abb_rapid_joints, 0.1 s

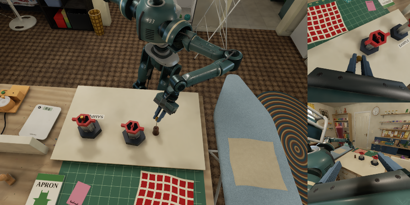R joints -4 77 55 119 -26 69 -43, 288 -261 515, 27 96 -12, 94 -24 24, 110. L joints 59 102 -59 118 -99 56 26, 425 473 210, 57 4 -82, 6 -100 0, 15. Torso joints 464. Base. Camera 716 764 980, -37 -40 -84, -76 65 2
T_ROB_R: MoveAbsJ [-3.8,77.4,54.6,118.8,-25.6,68.8,-43.1], vmax, fine, tool0;
T_ROB_R: g_MoveTo 110.0;
T_ROB_L: MoveAbsJ [59.0,101.8,-59.1,117.6,-98.6,55.7,25.6], vmax, fine, tool0;
T_ROB_L: g_MoveTo 14.6;
Set_torso [463.6];
Set_base [0.0,0.0,0.0];

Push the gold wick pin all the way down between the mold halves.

T_ROB_R: MoveAbsJ [-3.9,77.1,54.5,119.1,-25.8,68.8,-43.1], vmax, fine, tool0;
T_ROB_L: MoveAbsJ [65.7,100.7,-58.1,116.7,-96.2,62.9,23.8], vmax, fine, tool0;
T_ROB_L: g_MoveTo 7.5;
Set_torso [465.5];
Set_base [-0.2,0.0,0.0];
